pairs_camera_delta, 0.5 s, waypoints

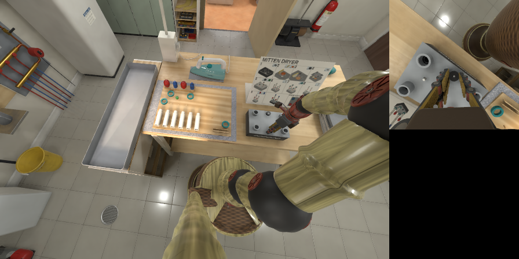R 456 3 771, 0 38 92, -84 49 -21, 26. Base. Camera 797, 0 -39 -92

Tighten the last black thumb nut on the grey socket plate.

position x=+1 y=+1 z=+0 rotation rx=-0.1 ry=+23.1 rz=+55.2 grip=-26 | base forward=+0 left=+0 turn_left=+0.0
